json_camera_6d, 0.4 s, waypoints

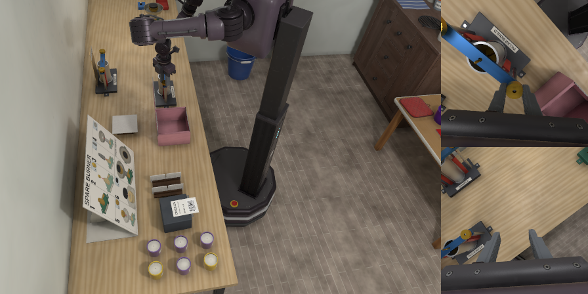R -224 -613 1841, -48 47 74, 35 -67 65, 50. L -273 -321 1734, -9 63 77, 74 56 -38, 27. Base. Camera 2105, 9 -63 -77
{"right": {"position": [-0.224, -0.613, 1.841], "rotation": [-0.803, -0.575, -0.160, 0.351, -0.671, 0.653], "gripper": 0.050}, "left": {"position": [-0.273, -0.321, 1.734], "rotation": [0.667, -0.537, 0.517, 0.740, 0.556, -0.377], "gripper": 0.027}, "base": [0.000, 0.000, 0.000]}

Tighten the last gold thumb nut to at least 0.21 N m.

{"right": {"position": [-0.225, -0.613, 1.841], "rotation": [-0.803, -0.575, -0.160, 0.351, -0.672, 0.653], "gripper": 0.050}, "left": {"position": [-0.273, -0.321, 1.734], "rotation": [0.725, -0.489, 0.484, 0.683, 0.598, -0.419], "gripper": 0.042}, "base": [0.000, 0.000, 0.000]}
